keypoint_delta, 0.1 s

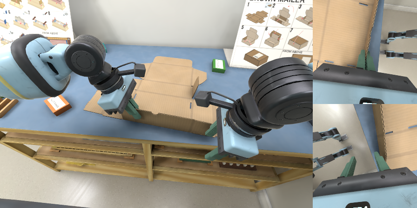R 141 334 152, -17 98 8, 23 -4 97, 55. L -59 336 252, 42 91 -6, -22 4 -97, 3. Base. Camera 1267, 0 75 66, 100 0 0

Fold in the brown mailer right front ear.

R500503501500500499500500499 L500500500501500505499501496 B500500500
